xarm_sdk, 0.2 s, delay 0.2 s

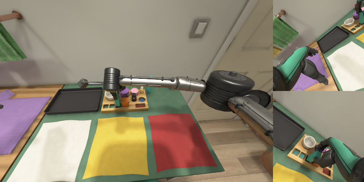R 517 63 895, 5 1 -100, 100 0 5, 20, tips 15 29 124, 24 64 125, 6 64 125, -10 42 56, -22 42 51. L 330 432 1010, -1 1 -100, -100 0 1, 96, tips 15 12 123, 21 -106 124, 4 -106 125, -13 -107 122, -28 -104 102. Base. Head -5 36. Camera 150 -8 1280, 71 -7 -70, -9 -100 1
right.set_servo_cartesian([516.6, 63.4, 895.4, 177.1, -0.8, 90.1])
right.set_gripper_position(176)
right.move_thumb(15.1, 29.2, 124.3)
right.move_index(23.8, 64.2, 125.2)
right.move_middle(5.8, 64.1, 125.0)
right.move_ring(-9.9, 42.2, 56.0)
right.move_little(-21.6, 41.7, 50.8)
left.set_servo_cartesian([330.0, 431.6, 1009.6, 179.6, 0.5, -90.0])
left.set_gripper_position(850)
left.move_thumb(15.1, 12.0, 123.1)
left.move_index(21.1, -105.7, 124.2)
left.move_middle(4.0, -106.2, 125.3)
left.move_ring(-12.5, -106.9, 121.5)
left.move_little(-28.1, -104.4, 102.2)
base.move(0.0, 0.0, 0.0)
head.move(-5.0, 36.1)

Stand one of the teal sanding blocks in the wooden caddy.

right.set_servo_cartesian([517.1, 63.9, 884.7, 177.1, -0.8, 90.6])
right.set_gripper_position(47)
right.move_thumb(17.0, 46.9, 118.5)
right.move_index(22.6, 55.2, 122.5)
right.move_middle(6.2, 57.0, 122.0)
right.move_ring(-10.4, 41.7, 56.1)
right.move_little(-21.2, 41.7, 50.7)
left.set_servo_cartesian([330.0, 431.6, 1009.5, 179.6, 0.5, -90.0])
head.move(-5.0, 36.0)
